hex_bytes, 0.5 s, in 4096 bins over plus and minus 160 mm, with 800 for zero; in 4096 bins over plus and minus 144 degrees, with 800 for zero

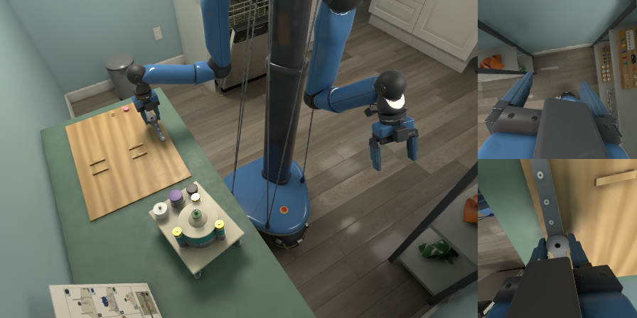R -407 880 953, -1 100 1, -87 -1 -49, 43. L 420 692 545, 23 88 -41, -97 15 -21, 94. Base. Camera 930, -3 78 63, 100 4 0

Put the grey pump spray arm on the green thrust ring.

E1B86F57D7F38087E4A7F800800800800800800000800800800
